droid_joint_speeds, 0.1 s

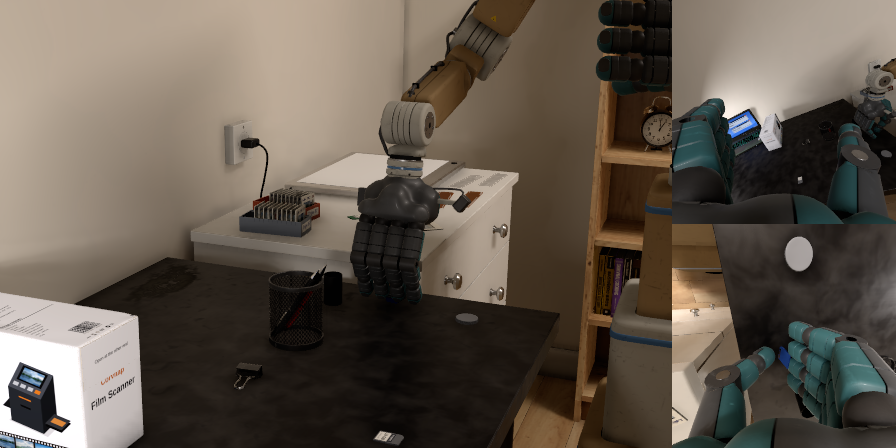R joints -18 32 94 32 -67 0, 301 -463 775, 17 -1 -98, 98 -4 17, 19, tips 0 -28 183, 43 17 183, 14 17 183, -14 17 183, -43 17 183. L joints 42 4 59 91 -78 -13, 627 -89 1190, 4 -100 -7, -92 -1 -39, 156, tips 0 97 180, 43 -93 183, 14 -93 183, -14 -93 183, -43 -93 183. Torso joints 690. Camera 1678 14 1282, -89 -38 -27, -39 92 0

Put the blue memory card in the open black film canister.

[0.00, 0.00, 0.00, -0.01, -0.01, 0.05, 0.92, 0.000, 0.013, -0.005, 0.000, 0.000, 0.000, 0.000, 0.000, 0.000, 0.000, 0.000, 0.000, 0.000, 0.000, 0.000, 0.00, 0.00, 0.00, 0.00, 0.00, 0.00, 0.00, 0.000, 0.000, 0.000, 0.000, 0.000, 0.000, 0.000, 0.000, 0.000, 0.000, 0.000, 0.000, 0.000, 0.000, 0.000, 0.000]
